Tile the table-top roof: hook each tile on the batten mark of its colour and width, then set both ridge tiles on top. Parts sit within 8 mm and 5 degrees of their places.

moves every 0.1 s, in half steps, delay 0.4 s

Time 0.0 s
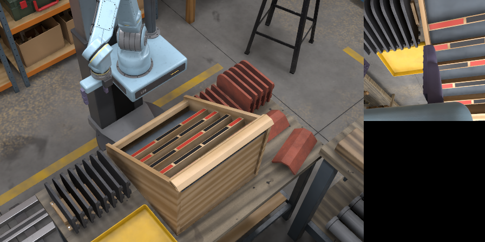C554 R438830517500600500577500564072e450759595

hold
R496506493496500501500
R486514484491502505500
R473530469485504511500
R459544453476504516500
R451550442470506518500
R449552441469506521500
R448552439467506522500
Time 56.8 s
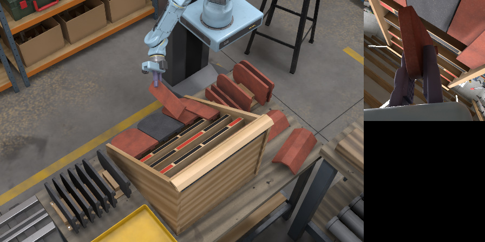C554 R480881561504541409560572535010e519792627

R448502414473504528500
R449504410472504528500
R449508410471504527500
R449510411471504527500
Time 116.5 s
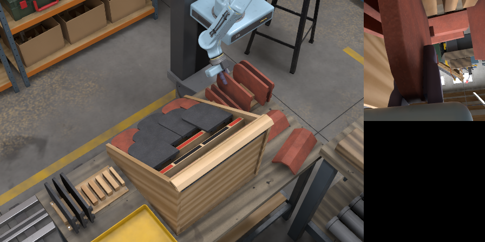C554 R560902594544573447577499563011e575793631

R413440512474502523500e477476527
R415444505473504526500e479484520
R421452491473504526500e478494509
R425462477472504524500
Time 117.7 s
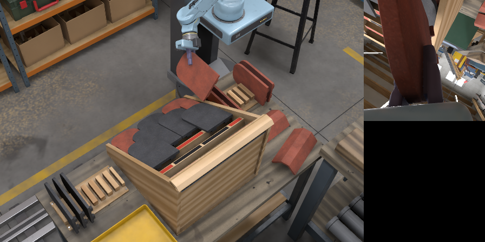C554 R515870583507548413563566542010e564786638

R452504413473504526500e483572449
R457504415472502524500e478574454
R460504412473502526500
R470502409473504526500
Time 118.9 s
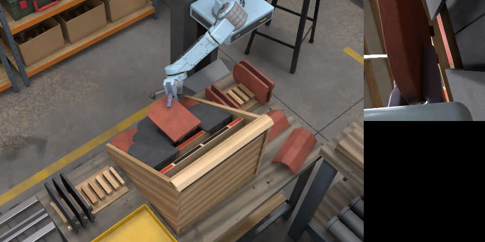C554 R496872527488494401517598492010e558827613

hold
R502498499
hold
hold
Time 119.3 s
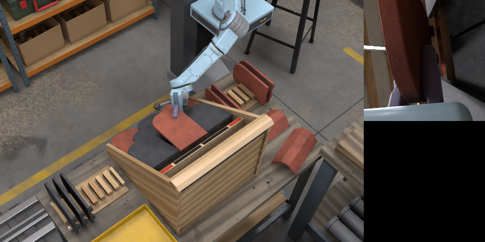C554 R501875519488487402511598485010e559835610

R504498499497498499500
hold
hold
hold
R499502504
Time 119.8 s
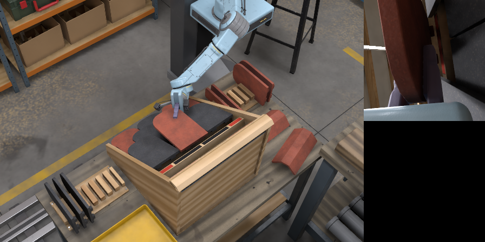C554 R501875519488487402511598485010e560835610

R498508507
R497514505
R499516503
R497512505
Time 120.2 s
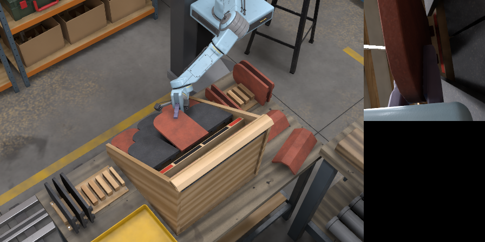C554 R501876519489487402512598485010e559835610

R494506508
hold
R499500503498500501500
hold
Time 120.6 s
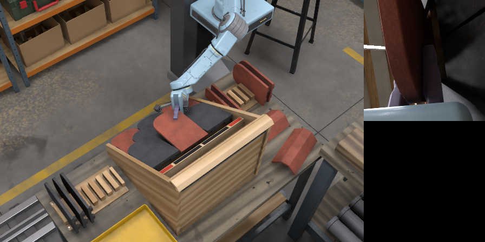C554 R501879520489487402512598485010e559837610

hold
R499500503503500501510
R499500503503500501509
hold
R498500501
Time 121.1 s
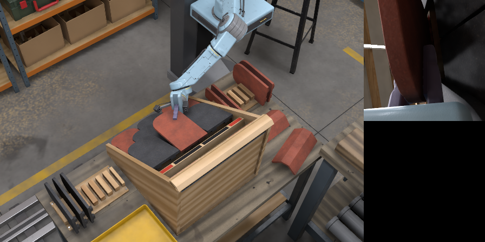C554 R501880521489486402512598484010e558837610

R497502503
R491512511503500503500
R484524520509500508500
R476534529514500510500
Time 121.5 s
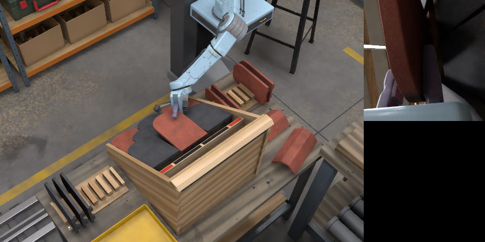C554 R501880521489486402512598485020e558837610

R472540535515500512500e495516497
R472542537514500510500
R473540534513500508500
R474534536508500506500
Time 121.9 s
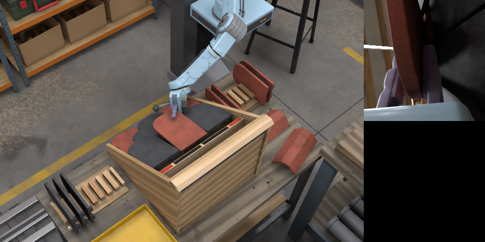C554 R498883523489490401508599489020e557839610

R481524532504500501500
R497508524508498491500
R514492516513498481500
R526480515516498473500
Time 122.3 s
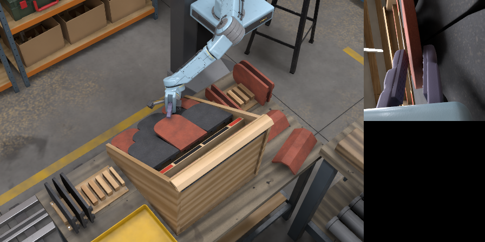C554 R493891530489498401502600498020e555842609

R531476517520496470500
R532476521522496470500
R533478523523496469500
R535484528523496467500
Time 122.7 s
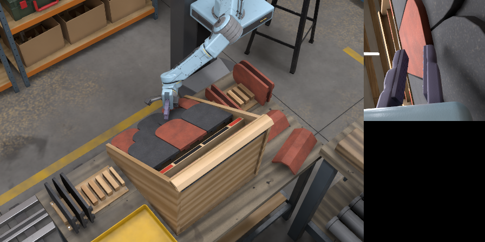C554 R492893535490504401507600504020e554838610

R533494535521496468500
R535504543522496470500e508456518
R538510551522496470500
R541520560522496470500
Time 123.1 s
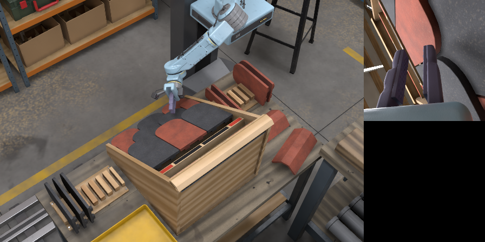C554 R499888540496522402529594519020e558825613

R542528568521496468500
R540532571521496468500
R540534571522496470500e487480513
R542534575522496470500e487486511
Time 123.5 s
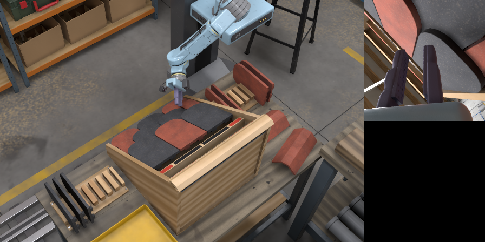C554 R506888549505537407549580535020e559814618

R541534573520496470500e482492508
R540534575521496468500
R542536575521496468500
R541536573522496470500
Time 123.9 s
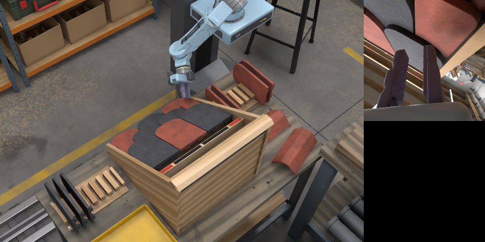C554 R516896566519550415566557549020e556807622

R540538571522494470500
R539542571522494470500e468522494
R534542569520496470500e468526492
R526534552515498476500e472526492
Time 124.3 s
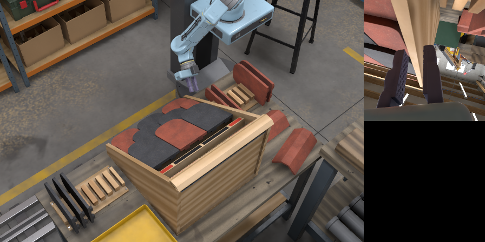C554 R524902581532555423574536556020e552806623

R516524535509498484500
R508514518
R502504506
R500500500
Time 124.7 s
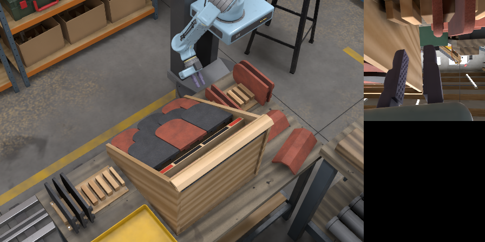C554 R532911596547558433578509563020e545809622

hold
hold
hold
hold
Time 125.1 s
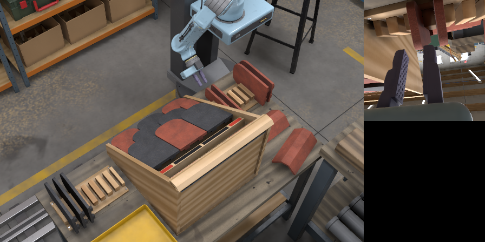C554 R534914601552557436577501563020e542812622

R498500501
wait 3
R509510489
R519522475502500499500
R533536460502502499500
R537540452
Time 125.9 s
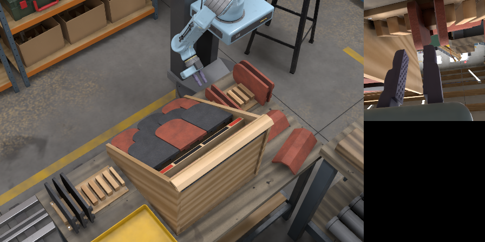C554 R534914601552557436577501563020e542812622

R534536457
R523526469
R509514482
R499504490
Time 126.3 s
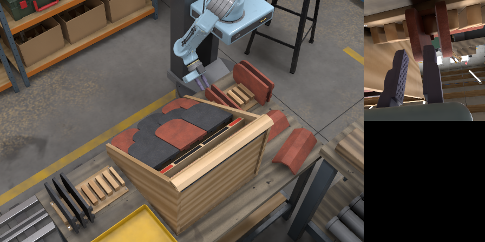C554 R538919596551558436578500563020e545815619

hold
hold
hold
R500500500502500499480
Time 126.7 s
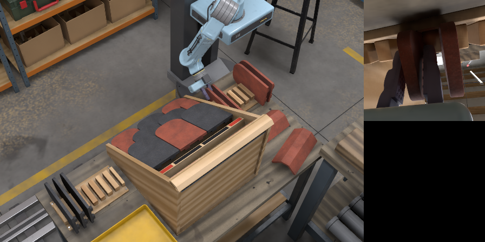C554 R543925589551558436578500563020e548820616

hold
hold
hold
hold
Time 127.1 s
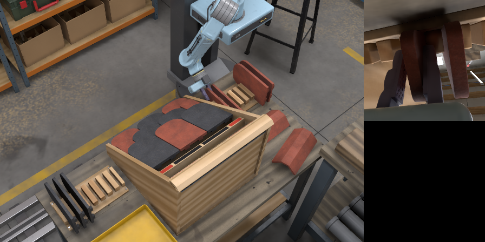C554 R543925588551558436578500563020e548820616

hold
hold
hold
R500482500e509486503
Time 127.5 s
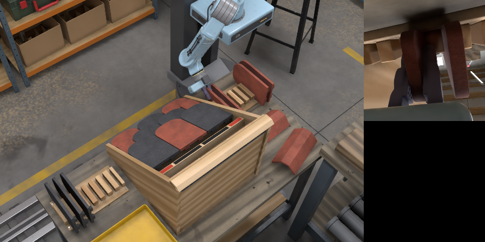C554 R543925588551558437578500563010e548820616

R500460500e516466511
R500436500498500501500
R498426501496500501500
R496442501490502508500
R494470502484502516500
R494494502478502522500
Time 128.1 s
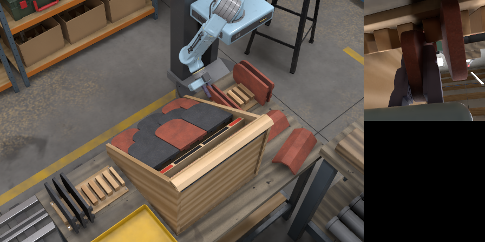C554 R543919588551559437578500563010e551817617

R492504503472502524500
R491510505472504524500e501524485
R491510505473504526500
R493508504473502528500
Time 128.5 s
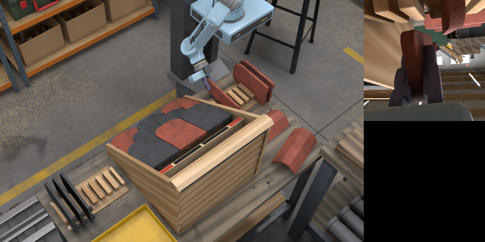C554 R542909589545558432578512561010e554806622

R491504503473502526500
R496494499473504526500
R501484496473504526500
R506466487473502526500
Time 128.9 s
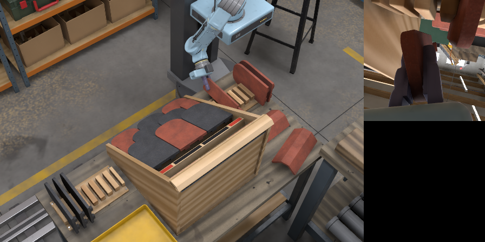C554 R540911590531549419574542553010e555812619

R509452482473502526500
R517434475473502526500e530466515
R522420470473504526500e542454524
R524406465471504527500e548444530
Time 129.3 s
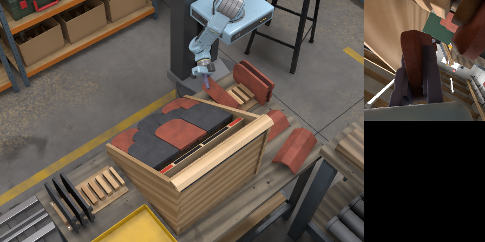C554 R540908588520537409564565541010e554813619

R526400464472502524500
R527398461473502526500
R529400461473504526500
R534402457473504526500
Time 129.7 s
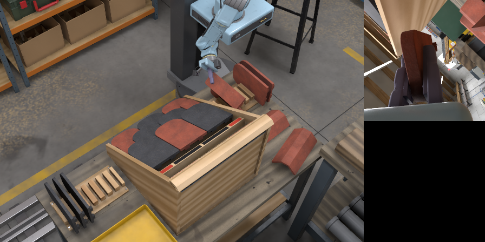C554 R543894583512524404551581527010e560806622

R537408452473502526500
R545416445471502527500
R546430442472502524500
R540450451478502518500
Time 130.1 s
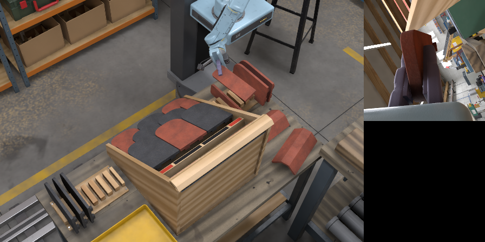C554 R550870574507505400532594507010e574791633

R528470465487502511500
R515486482493500504500
R504494494496500501500
hold
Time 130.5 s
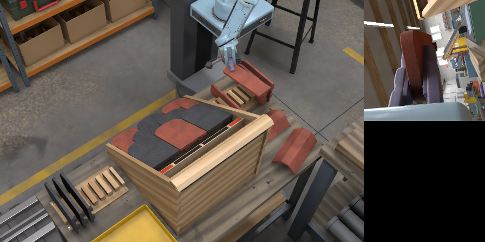C554 R559856563506489401516598490010e581788637

hold
B500499500
B500495500
R500500500 B500489500
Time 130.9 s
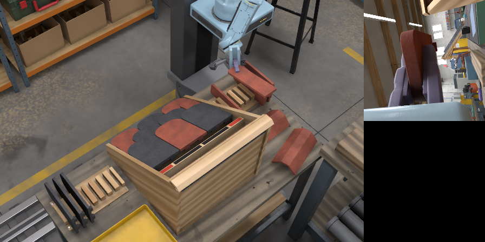C554 R562853560506485401512598486010e585789638

B500480500
B500472500
R497500499497500497500 B499464500
R500498500 B499457501
B499451501
